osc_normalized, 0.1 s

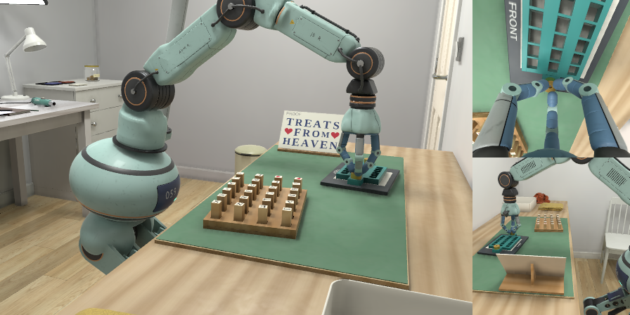R 585 -94 57, 2 0 -100, 90 -44 2, 12, tips 0 -13 144, 12 5 144, -13 10 145. Base. Camera 652 -1195 345, -31 92 -24, 94 33 3

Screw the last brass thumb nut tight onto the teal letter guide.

[0.000, 0.000, 0.000, 0.000, 0.000, 0.000, 1.00, 0.000, -0.050, 0.019, 0.058, 0.034, 0.028, -0.058, 0.029, 0.031, 0.000, 0.000, 0.000]
